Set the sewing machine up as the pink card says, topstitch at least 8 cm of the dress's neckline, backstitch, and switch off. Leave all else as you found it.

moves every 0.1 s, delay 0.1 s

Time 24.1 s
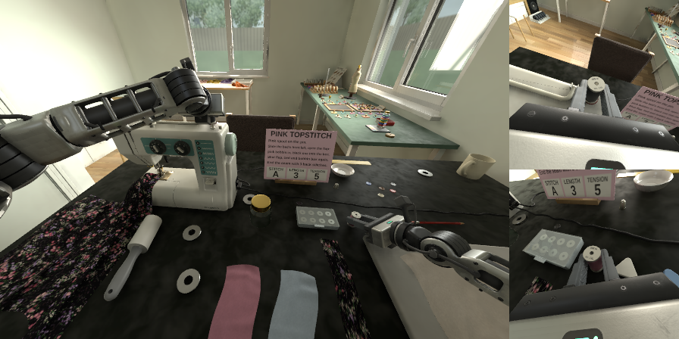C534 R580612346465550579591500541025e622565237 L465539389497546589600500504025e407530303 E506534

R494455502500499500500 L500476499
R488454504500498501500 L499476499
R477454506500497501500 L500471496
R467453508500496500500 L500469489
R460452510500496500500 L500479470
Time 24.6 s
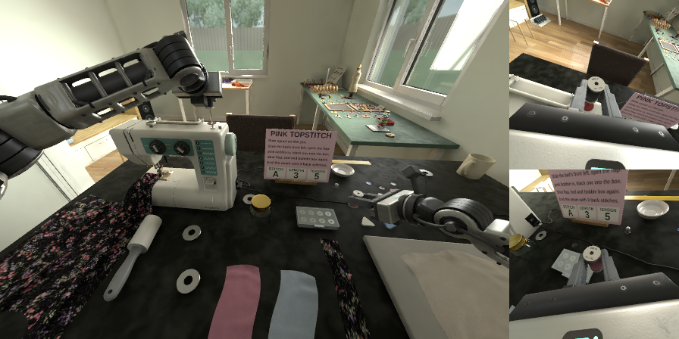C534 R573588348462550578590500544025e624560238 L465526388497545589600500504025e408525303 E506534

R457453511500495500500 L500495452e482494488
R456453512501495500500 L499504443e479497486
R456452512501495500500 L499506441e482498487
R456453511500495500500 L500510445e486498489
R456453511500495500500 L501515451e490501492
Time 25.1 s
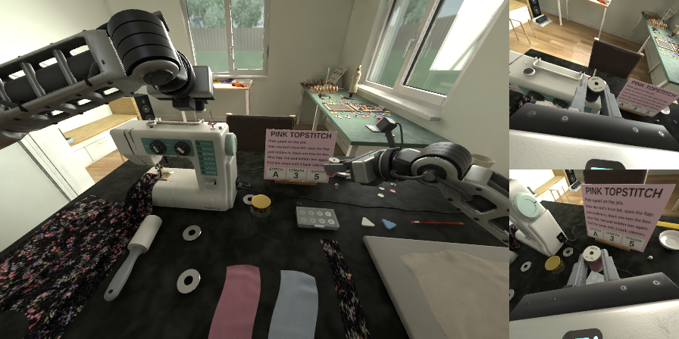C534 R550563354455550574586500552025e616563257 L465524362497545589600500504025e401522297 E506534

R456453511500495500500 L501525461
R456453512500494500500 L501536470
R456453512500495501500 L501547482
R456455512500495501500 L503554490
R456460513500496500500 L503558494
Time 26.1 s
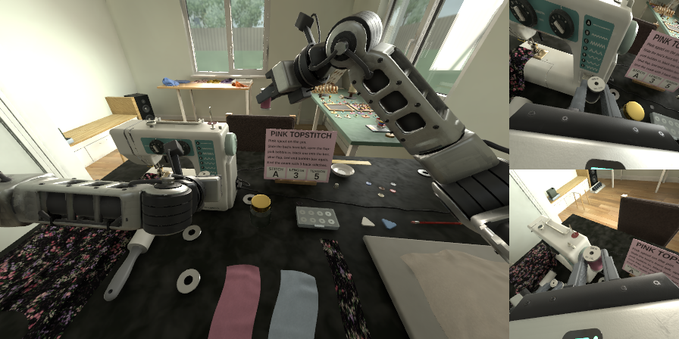C534 R503523368445550566577500564025e581541297 L467573343496545589600500504025e397542295 E506534

R452495521 L503559495e507525499
R452498522501500501500 L502557495
R451499523 L502551496
R453500523 L502542497
R460502521 L501531498
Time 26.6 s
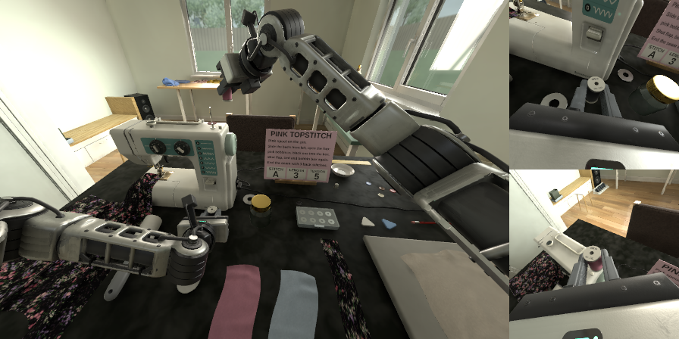C534 R476521380444550566576500565025e556531302 L468602341496545589600500504025e400557294 E506534

R469506519 L500522499
R480511516 L500517500
R487513514 L501514500
R495509509 L501508500
L500503500
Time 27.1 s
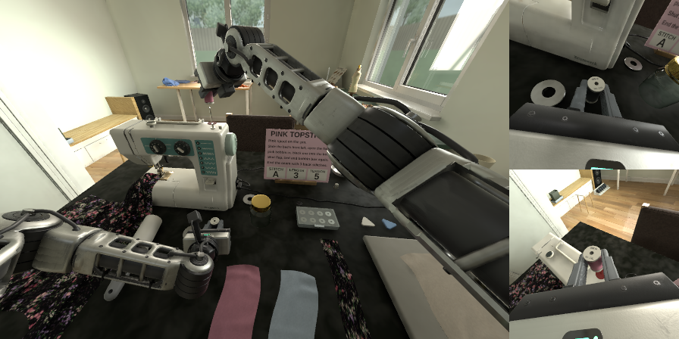C534 R463525388444550566576500565025e536524298 L469613340496545589600500504025e403563293 E506534

hold
hold
hold
R500502500 L499501500500500500523
R501503500 L499500498
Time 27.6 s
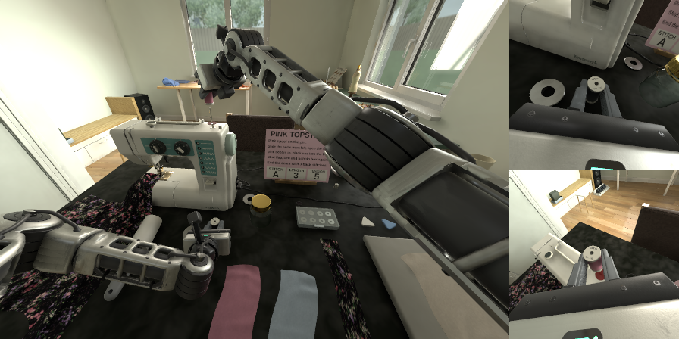C534 R464525388444550566576500565025e535524298 L469613340497545589600500504030e403563293 E506534

R501506501 L500492491
R501509500 L501484482
R500513500 L501475480
R500516500 L503471482e500491504
R501519500 L510470487499500500500
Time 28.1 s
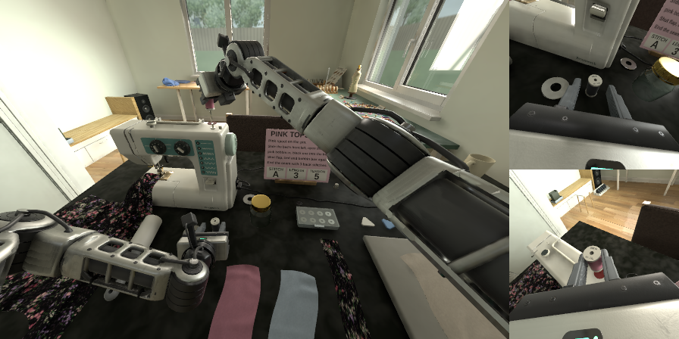C534 R464530389444549566576500565025e537527299 L469605333497545589600500504048e401562292 E506534

R501519500 L521473491498501500500
R501520500 L538486494496501500500
R501519500 L552498496494502501500
R501513500 L559506497493503501500
L560507497493503500500
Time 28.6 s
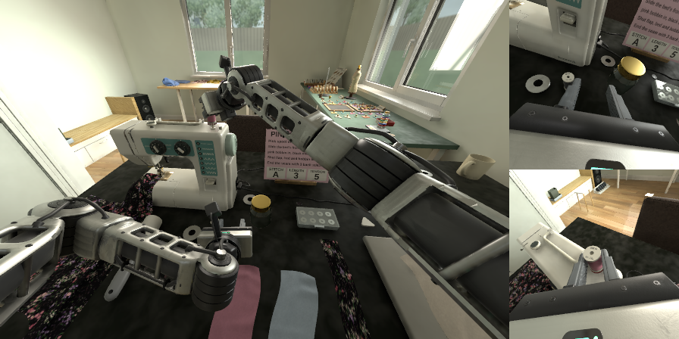C534 R464540388444549566576500565025e539535300 L487597329498551586600501501048e415563300 E506534

L561507496493503500500
L561507496493503500500
L560507496494503500500
L560507497494503499500
L560506497493503499500
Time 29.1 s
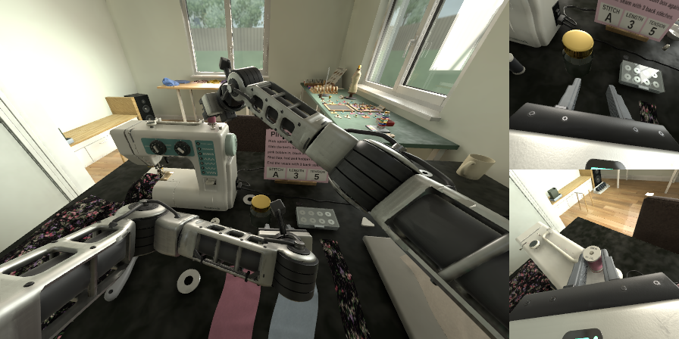C534 R464540389444549566576500565025e540535300 L519601327502561579600501496048e446569304 E506534

L560506496493503500500
L560507496493503500500
L556507497494503500500
L535504498496502499500
L513501499
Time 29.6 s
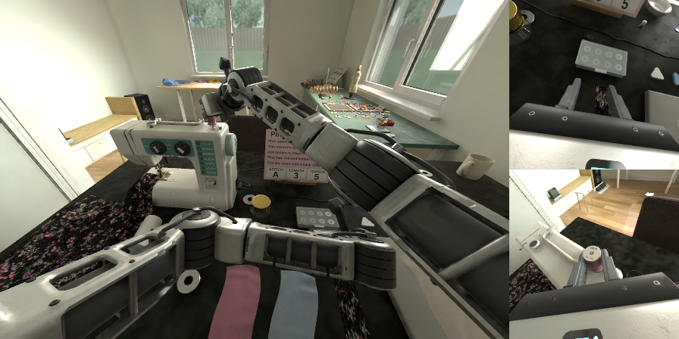C534 R464540389444549566576500565025e539535300 L549605325505570571600501492048e473568298 E506534

hold
hold
hold
R501501500499500499540 L500500501500500500494
R501501500499500499540
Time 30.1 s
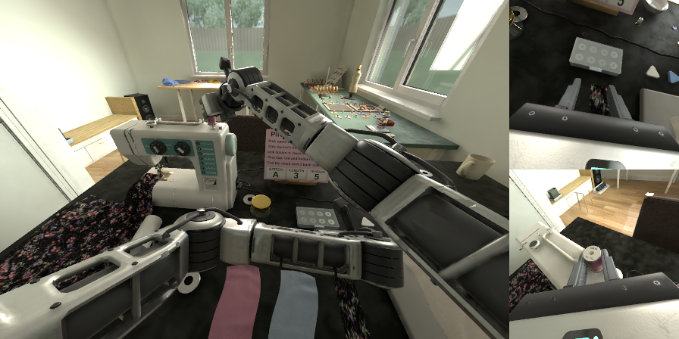C534 R464540389444549566576500565025e540535300 L550605325506571570600500492048e476567297 E506534

R500500500500500500540
R500499499500500501529 L500500500
R500500500500500500500
R500500500
hold
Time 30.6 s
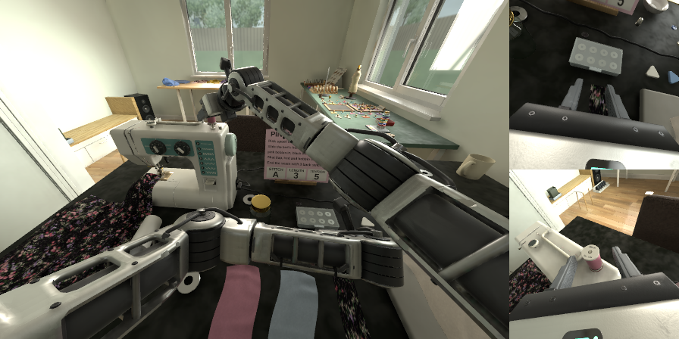C534 R464541389444550566576500565065e540535300 L550605325506571570600500492042e475567297 E506534

hold
hold
hold
R504495496
R510486488
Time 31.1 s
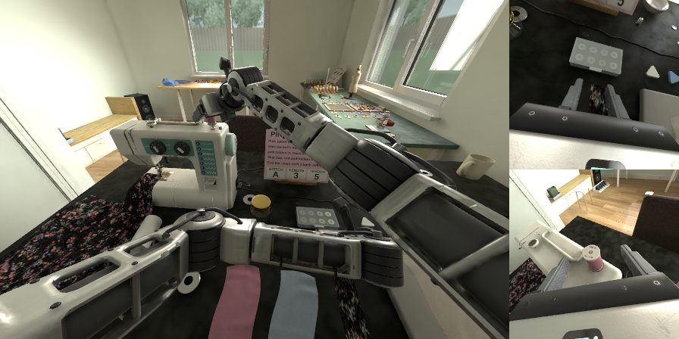C534 R464540388444550566576500565094e540535300 L550605325506571570600500492042e475567297 E506534

R519482481
R525483477500499500500
R534489474499497499500e541513501
R546495470498495498500
R555500468497494498500
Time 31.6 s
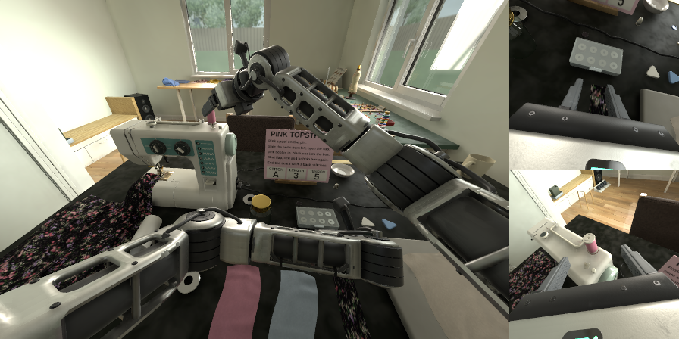C534 R477533377443551564575500567094e555538302 L550604325506571570600500492042e476567297 E506534

R558502466497494498500
R557506467497494497500
R556511469497493497500
R554517473497492497500 L501504504
R552523477497492497500 L502512512501501500500
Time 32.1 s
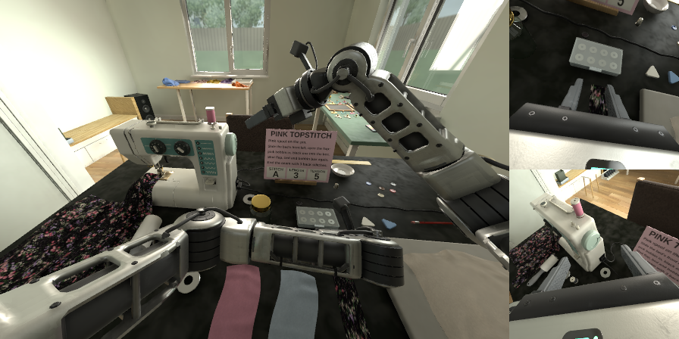C534 R507536360439556556567499574094e584546295 L550604326506571570600500492042e475567297 E506534

R549531481497491497500 L502517517
R547539485497490496500 L502518519500501500500
R545545488498490496500 L502516517
R543549490498490496500 L502514514500501500500
R543551492498489496500 L502512511
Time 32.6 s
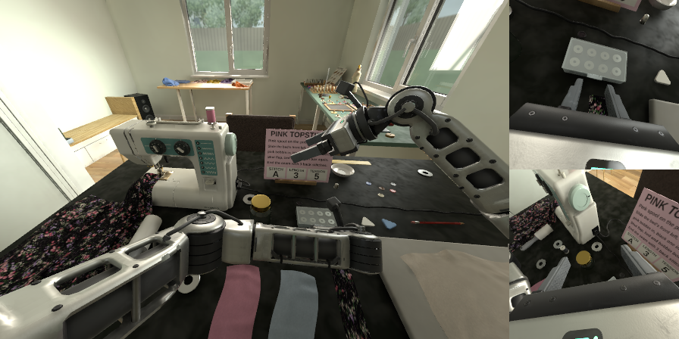C534 R532555351435562543554499584094e603556279 L551613334507571571600500490042e475568297 E506534

R543552492498489496500 L501511510
R543552492498490496500 L500508508
R543552492498490496500
R543551492498489496500
R543551491498489496500
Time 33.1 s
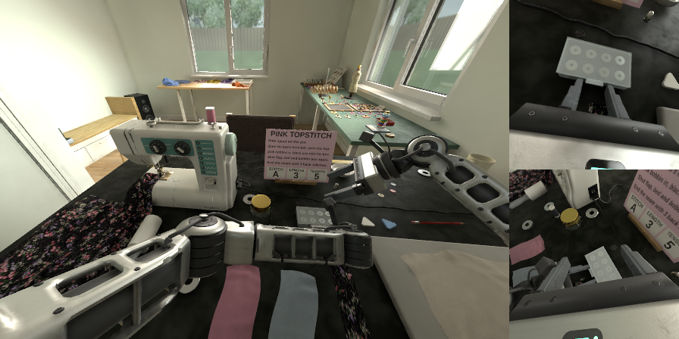C534 R555582347432568527537499593094e611563266 L552617338507570571599500490042e476569296 E506534

R543551491498490496500
R543552492498490495500
R533540494498492496500
R516520497
R503504499500499499500
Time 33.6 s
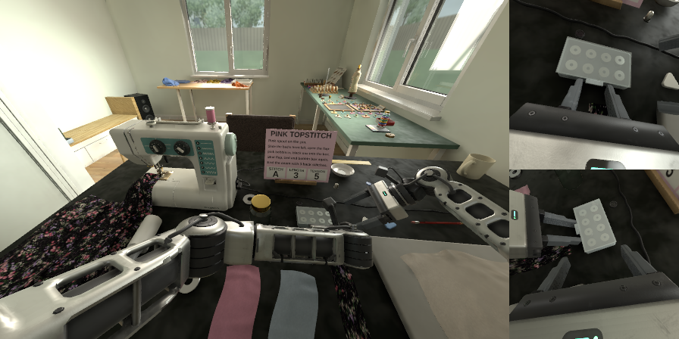C534 R575606343433573514521501598094e611567263 L552617338507570571599500490042e476569296 E506534

hold
hold
hold
L500500500500500500479
hold
hold
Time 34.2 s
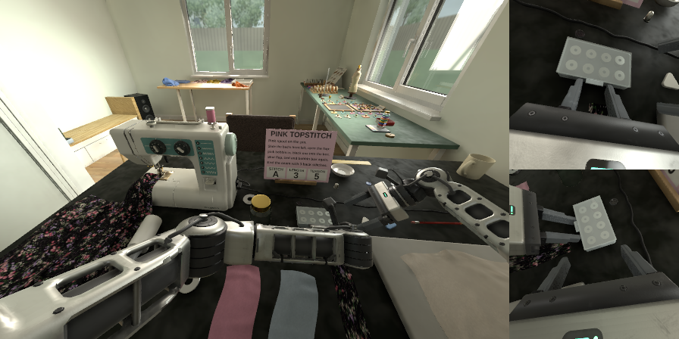C534 R575606343434573513520501598094e611567263 L552617338507570571599500490040e476569296 E506534

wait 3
L500500500500500500490
L499498498499503497500
R500501500 L497496497499505493500
R495506502 L496495497498506491500
R490512503501499500500 L496496497498506492500
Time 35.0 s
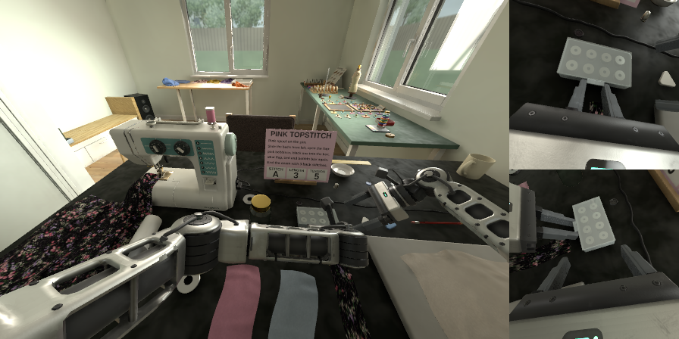C534 R575606343434573514520500598094e611567263 L551616337513570570599495486029e472570297 E506534

R488514503 L498498497499504496500
R489513502
R490512502 L500500500
R490512502
R490511502
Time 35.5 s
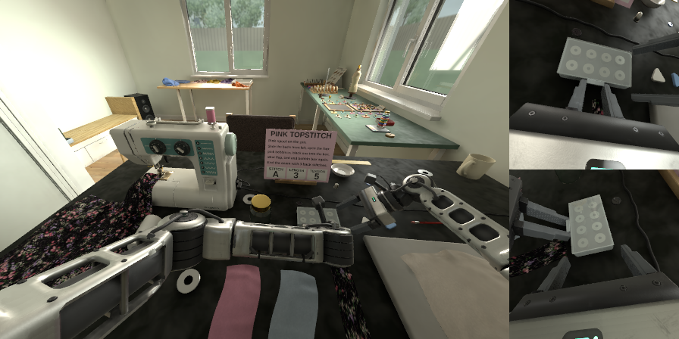C534 R569613344433573514519500598094e608570265 L550615336522570568597489480029e466571299 E506534

R491510502 L500500500500500499500
R494506502
hold
R500500500
hold
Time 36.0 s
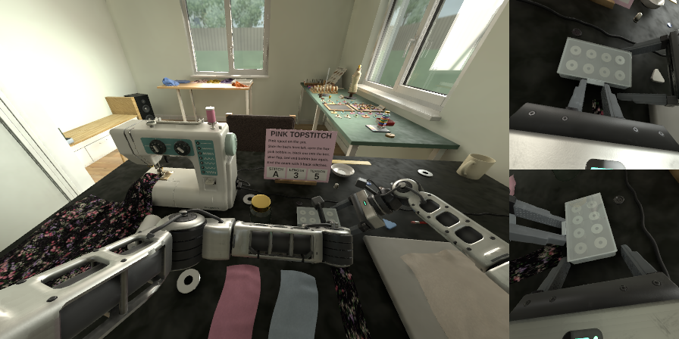C534 R566617345433573514520500598094e606572266 L550615336522570568597488480029e466571299 E506534

hold
hold
R500500500500500500474
L500500500
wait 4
R500500500500500500490
hold
L500498500499500500500
L499495501498501500500
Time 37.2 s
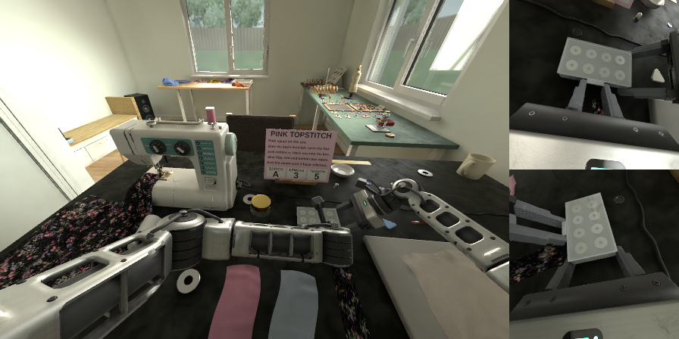C534 R566617345433573513520500598074e606572266 L550615336522570568597488480029e466571299 E506534

L499491501497501501500
L499487502496501500500
L500483503495500500500
L499482505495500501500
L499481508495501501500
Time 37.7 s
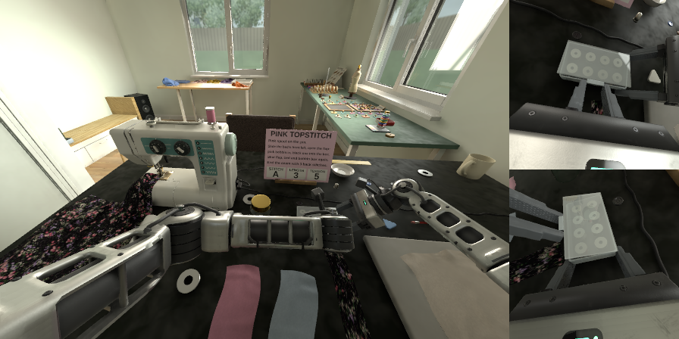C534 R566616345433573514520499598074e606572265 L549610337522575562597488480029e465568301 E506534

L500479512495501501500
L500479515495501501500
L501480519497500501500
L502481523
L502484526
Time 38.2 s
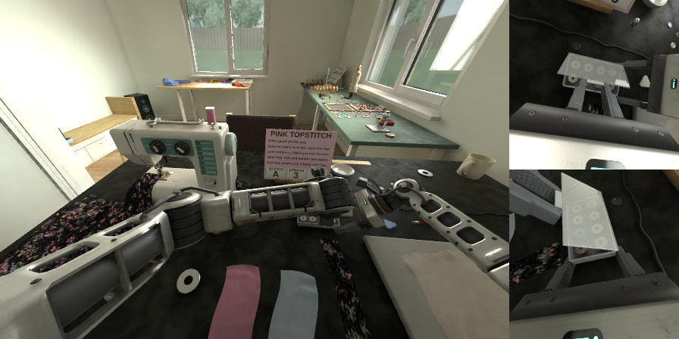C534 R566616346433573515521499598074e607572265 L550600342522583552597487480029e467561304 E506534

L503488526
L504492526
L504495526
L504498524
L503500518
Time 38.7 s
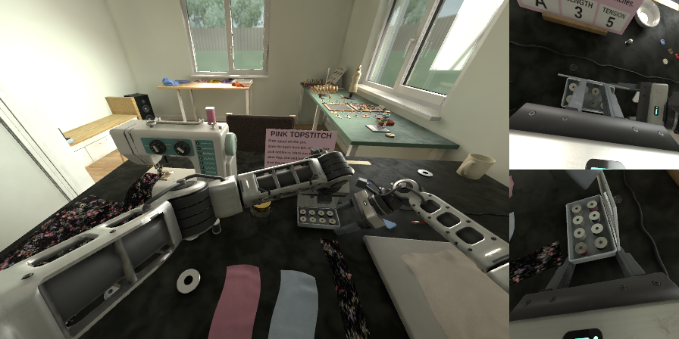C534 R566617345434573515521499598074e607572265 L551594355521582553597488480029e471555304 E506534

L502500509
hold
hold
hold
R499500499500499500520
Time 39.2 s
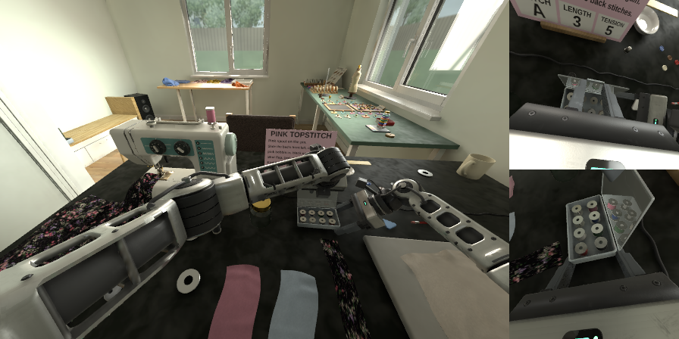C534 R566617345433573514521499598074e607572265 L552595359521582554597488481029e474554304 E506534

hold
hold
hold
R504496499
R510489498
R515483497
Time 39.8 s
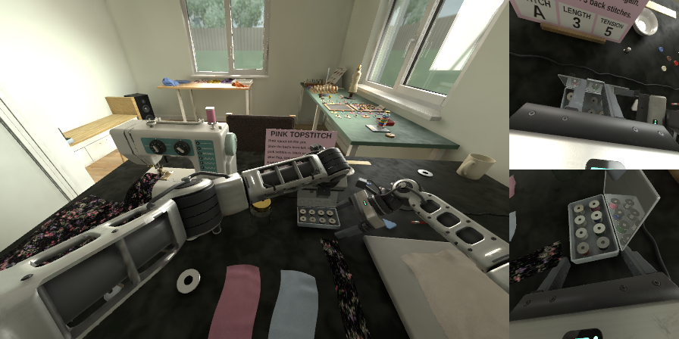C534 R566616345433573514520499598094e607571265 L552594360521581554597488480029e473554304 E506534

R516481496499501501500
R513485497 L501501500500500501500
L503502499500500504500
R501499500 L505503499501500505500
L506503499501500506500
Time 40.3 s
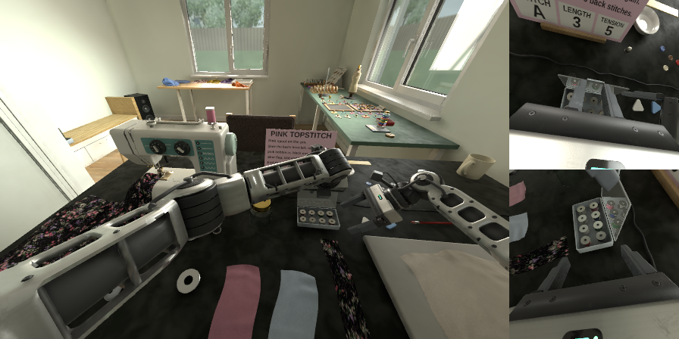C534 R573609343433573514521500598094e610568264 L553595359519582554598491480029e475554303 E506534

R500500500 L505503499501500506500
L505503499501500505500
L504502499501500504500
hold
hold
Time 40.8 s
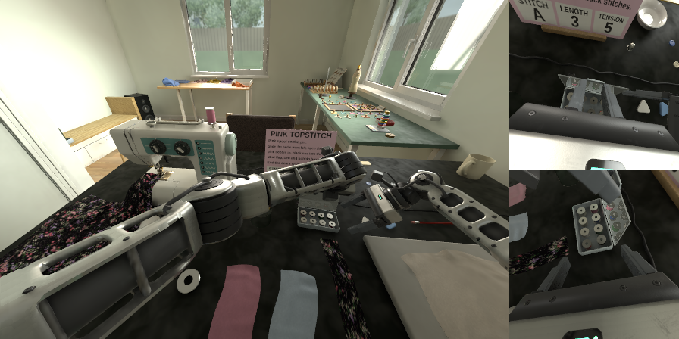C534 R573609343433573514521500598094e610568264 L555596359511582556598501480029e483551300 E506534

hold
hold
R500500500500500500460 L500500500500500501540
R500500500500500500460 L500500500500500501540
R500500500500500500460 L500500500500500500538
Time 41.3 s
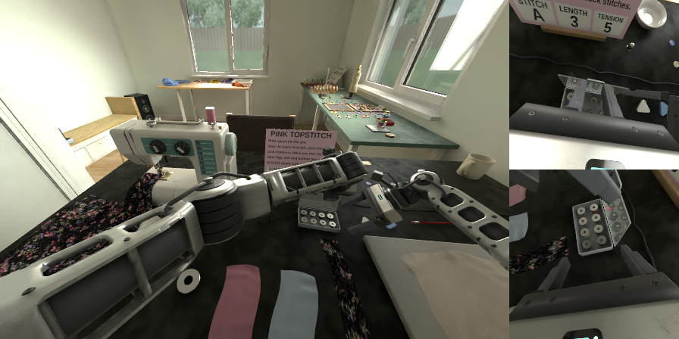C534 R573609343433573514521500598088e610568264 L555596359510582556598501480034e484551299 E506534

R500500500500500500460
R500500500500500500460
R500500500500500500481
hold
hold
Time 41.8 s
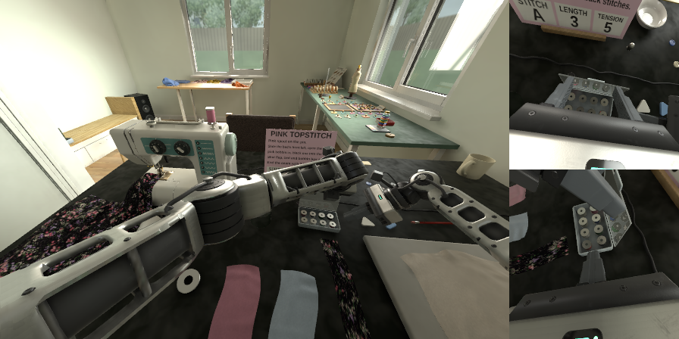C534 R573609343433573514521500598000e610568264 L555596359511582556598501480072e483551299 E506534

L499498499
L498488492
L494477484
L483474481501499500500
R498500501500501500500 L469478482502498500500
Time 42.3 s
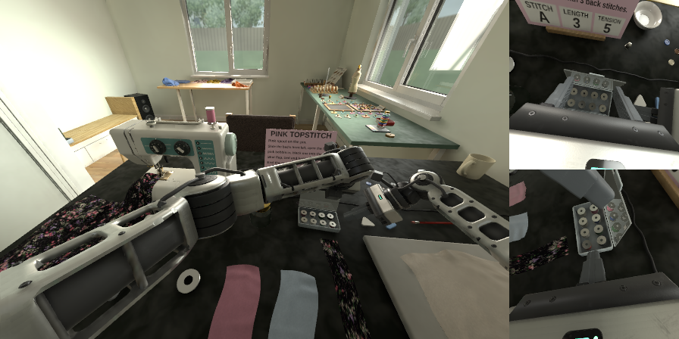C534 R573609343433573514521500598000e610568264 L554590354511582556598501480072e480550302 E506534

R486501505500510500500 L454483483503497500500e451501519
R472500509501519500500 L443486483504496500500e444505516
R465499511501524500500e501511487 L436487484504495500500e442505511
R465499512501525501500 L436487484504495499500
R466500512501525501500 L436487484504495500500
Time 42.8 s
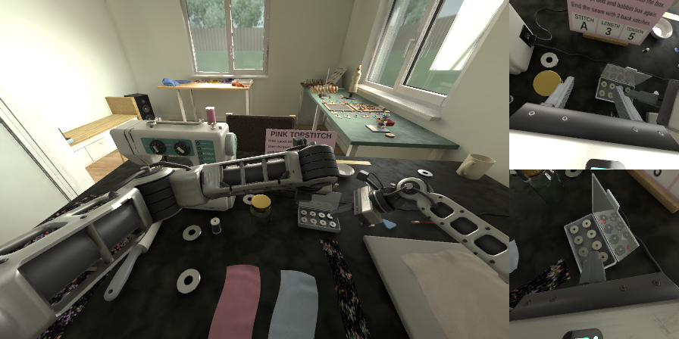C534 R561609347439573532546499589000e611571260 L527581345508578562599501487072e455552310 E506534

R466500511501524501500 L436488483503495500500
R466500511500524502500 L436489484503495500500
R469501511500522502500 L436490484502495500500
R476506511501515501500 L436495486500495500500
R485511511501508500500 L437500488498496500500
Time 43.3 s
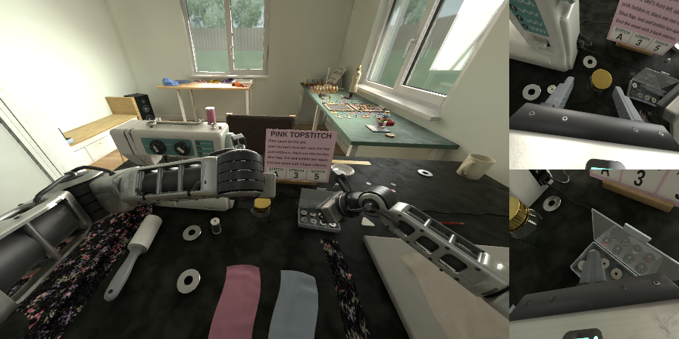C534 R544610353456571555578500563000e606576261 L493575337504574567600500495072e425553308 E506534

R494513507 L438507489494497500500
R499509502500501500500 L439512491491497500500
R502505499 L440518493488497501500
R503504497 L441523494486498501500
R504504496 L441526495484499500500
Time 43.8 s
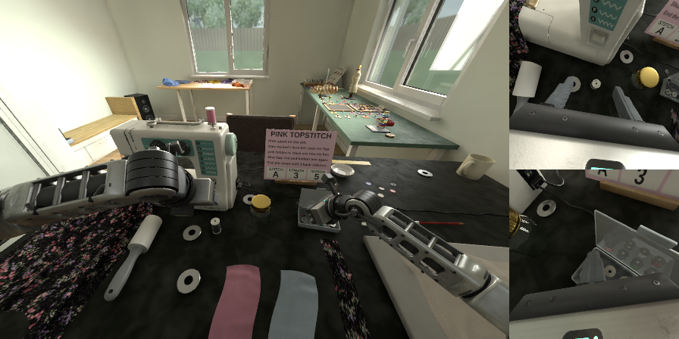C534 R541613356458570558581500559000e602580263 L461581332500583556600500500072e394551291 E506534

R504503495 L441527495483499500500
R505499494 L441527496483499500500
R506493493 L442527496483499500500
R508485489 L442526495484499500500
R512482484 L445524495485499500500
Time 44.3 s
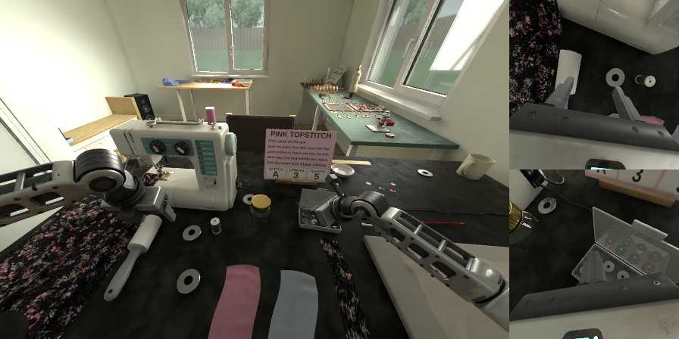C534 R543611353458570557581500559000e604579260 L430595329500596528600500502072e377544268 E506534

R514482481 L465515496490499500500
R513483483
R508490489 L500500500
R503496496
hold
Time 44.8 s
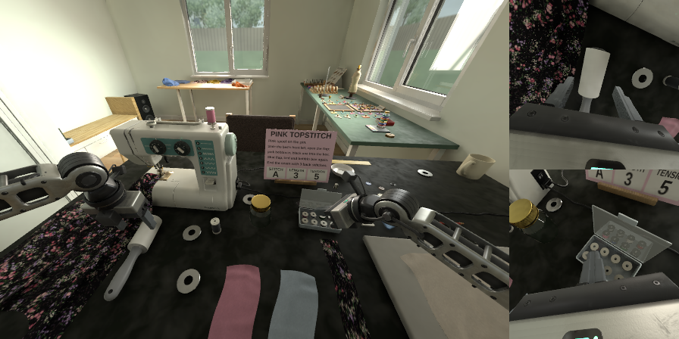C534 R549604345458571557581500559000e612574254 L418600328500599517600500503072e374542262 E506534

hold
hold
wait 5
R492509511
R485517521
R483521522499499500500
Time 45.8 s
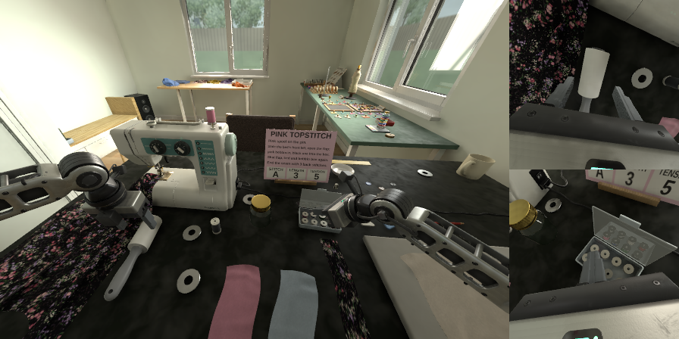C534 R547606348458571557581500559000e610575255 L418600328500599517600500503072e374542262 E506534

R488520516
R494515509
R498510503
R501505500
R503503498500500500500
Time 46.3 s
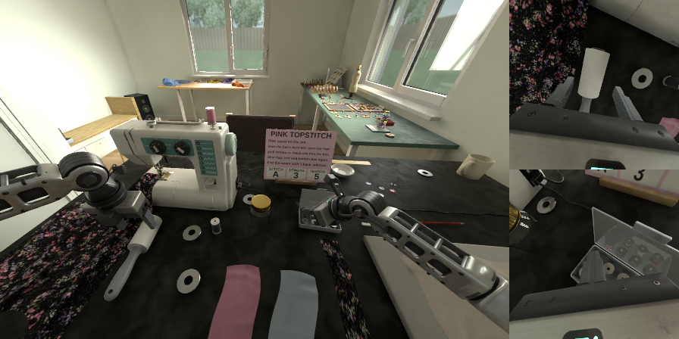C534 R543613354458571557580500560000e603579262 L418600328500599517600500503072e374542262 E506534

R505498496
R506492493
R509485489
R512482484
R514482482
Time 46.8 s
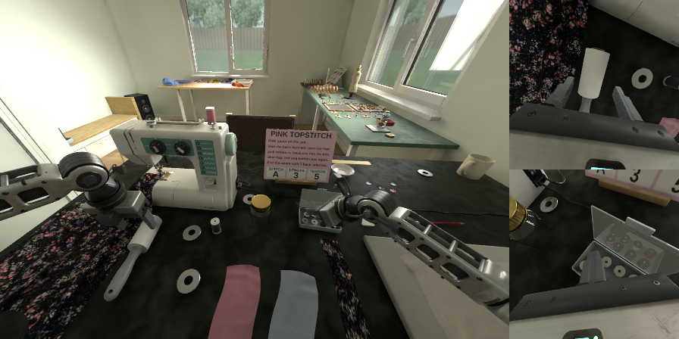C534 R546609350458571557580500560000e606578259 L418600328500599517600500503072e374542262 E506534

R513483483
R508489489
R503496496
hold
hold
hold
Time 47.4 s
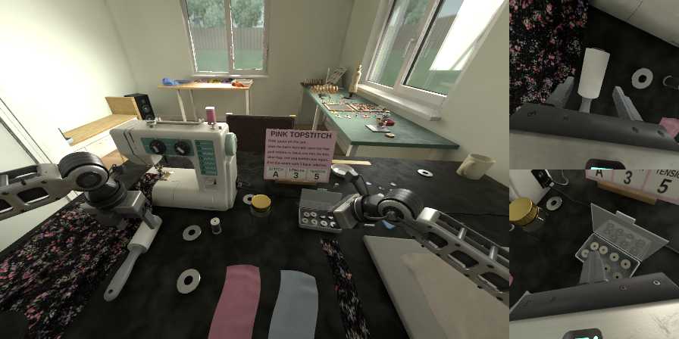C534 R550604344458571557580500560000e613573253 L418600328500599517600500503072e374542262 E506534

R491508511
R484517521
R483521522
R488520516
R493515509
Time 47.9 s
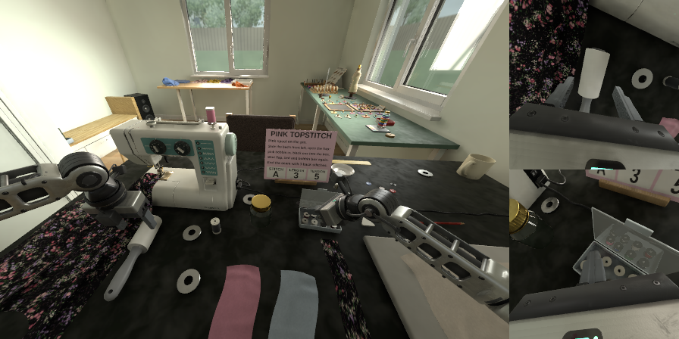C534 R545610352458571556580500560000e607577259 L418600328500599517600500503072e374542262 E506534

R497510504
R499505501
R499503501
R501498499
R503493495
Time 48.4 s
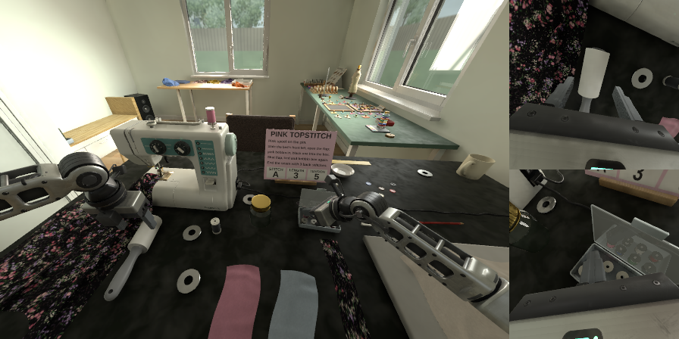C534 R543613354457571557580500560000e604579261 L418600328500599517600500503072e374542262 E506534

R508485489
R512482484
R514481482
R514483482
R509490488
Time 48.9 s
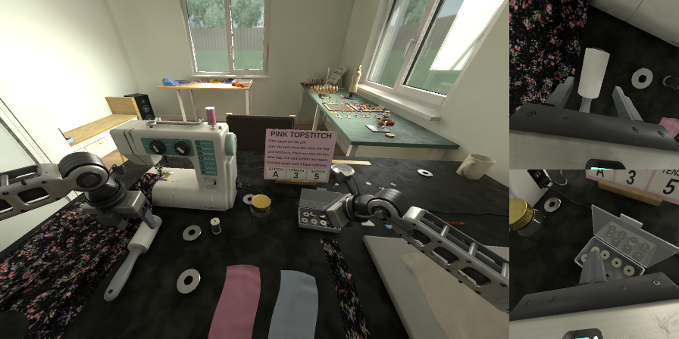C534 R548605347458571557580500560000e610575256 L418600328500599517600500503072e374542262 E506534

hold
hold
hold
hold
R495503506500500500522 L498512500
R491506512 L496523501
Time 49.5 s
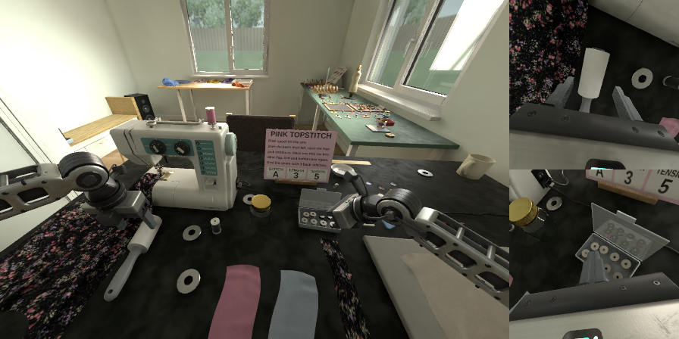C534 R550604345458571557580500560000e612574254 L418601328500598517600500503072e374542262 E506534

R488508515 L497527501
R489508515 L499524500
R491509512 L500522500
R493510510 L500521500
R495512507 L500513500
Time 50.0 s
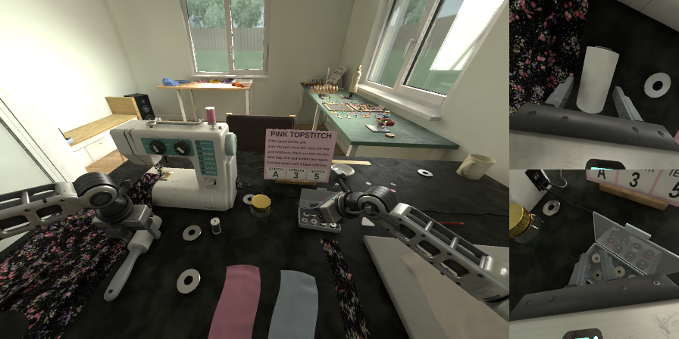C534 R544608352458571556580500560022e606577260 L417614328500599517600500503072e375545262 E506534

R496512505 L500504500501500501500
R497511502 L500500500
R499508501 L500500500500500500500
R500506500
R500505500 L500500500
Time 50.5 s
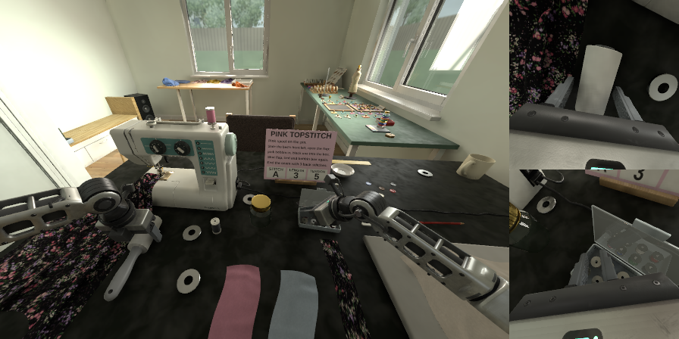C534 R543613354458571556580500560022e603579261 L417616328499598518600500503072e375546263 E506534

R500504500
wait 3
R501501500
R501502500
hold
hold
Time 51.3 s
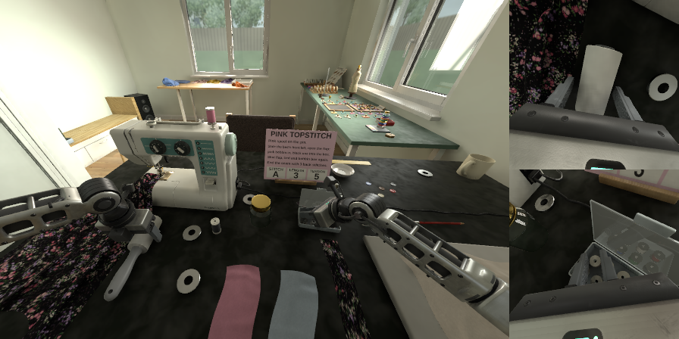C534 R543615354458571557580500560022e603580261 L417616328499598518600500503072e375546263 E506534

R500501500500499500494 L500500500500500500476
hold
R500501500500500500500
hold
R500501500500500500495
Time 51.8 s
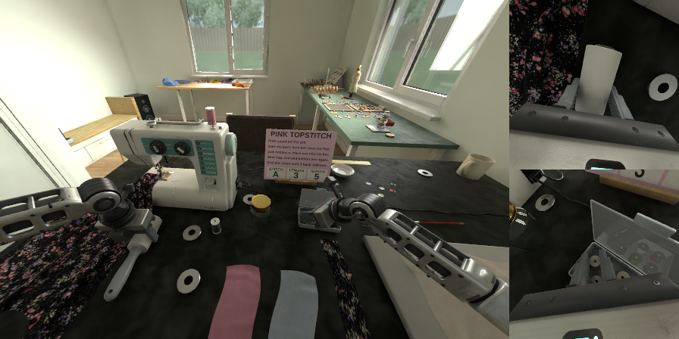C534 R543615354457570557580500560019e603580261 L417616328499598518600500503051e375546263 E506534

L500500500500500500496
R500499500
R500494500
R500488500 L501494499
R501485499 L504485496
R503482497 L512482488
R505478495 L522488479
